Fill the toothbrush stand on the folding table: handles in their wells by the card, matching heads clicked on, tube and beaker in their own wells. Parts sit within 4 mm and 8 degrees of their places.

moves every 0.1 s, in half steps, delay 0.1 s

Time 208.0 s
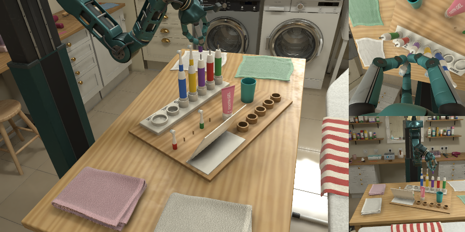C536 R514596499525595519425531442005t500491651i509505652m489507652e446596494

Ri480491487m520491487
R502504500500500502500i480491487m520491487
R504512501497502503500i480491487m520491487
R504520501i479491487m520491487
R502526500i479491487m520491487
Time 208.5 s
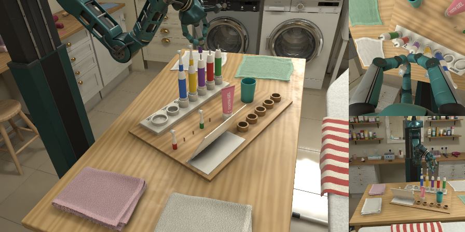C536 R515598499523596518424529442005t500491651i509505652m489507652e445596495

R500528500t500509495i479492487m520491487
R500530500i479492487m520491487
R500538500t500510495i478491486m521491487
R500544500t500512493i476490483m524490484
R500542500t500516490i476486482m523487484
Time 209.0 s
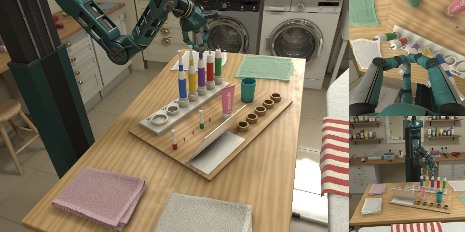C536 R515604499525595518424531442005t500491651i509505652m489506651e442599496

Rt500517490i475485481m524486483
hold
hold
R502510500
R502496500
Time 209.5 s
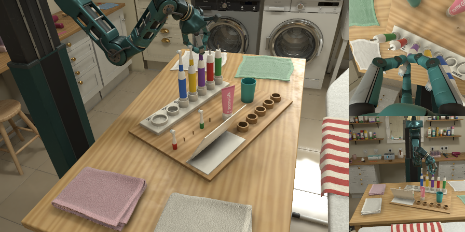C536 R515605499525595517424530442005t500491650i509505651m489507651e442599497

R504494499
R502494500
Rt500511494i481489488m518489489
Rm518490489
hold
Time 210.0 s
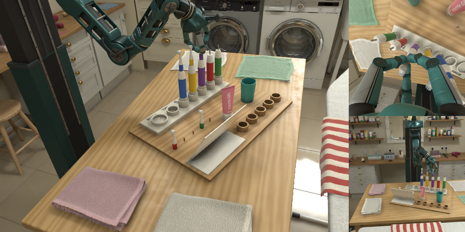C536 R515604499523596518424529442005t500491651i509505652m488507651e443598496

Rt500511494
hold
R500502498500502500500
R498504500500504500500
R498506500
